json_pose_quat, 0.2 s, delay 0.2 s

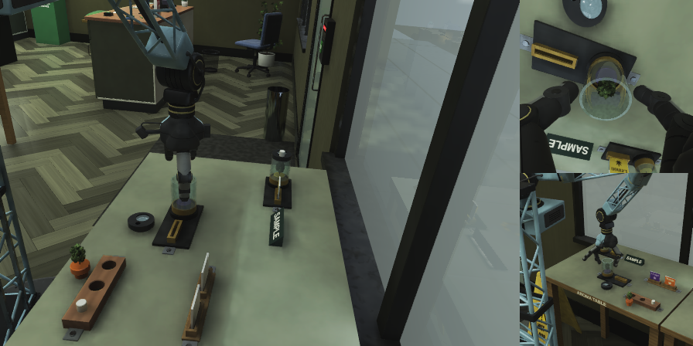R 506 -155 959, 1 0 -100, -7 100 0, 71, tips 0 -48 176, 30 124 157, 0 46 178, -30 125 157. Camera 521 -1028 1446, 18 87 -46, 98 -16 8
{"arm": {"position": [0.506, -0.155, 0.959], "rotation": [0.004, -0.034, 0.999, 0.000], "gripper": 0.071, "thumb": [0.000, -0.048, 0.176], "index": [0.030, 0.124, 0.157], "middle": [0.000, 0.046, 0.178], "ring": [-0.030, 0.125, 0.157]}}

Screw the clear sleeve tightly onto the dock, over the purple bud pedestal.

{"arm": {"position": [0.506, -0.155, 0.960], "rotation": [0.005, -0.389, 0.921, 0.001], "gripper": 0.072, "thumb": [0.000, -0.049, 0.176], "ring": [-0.030, 0.124, 0.157]}}
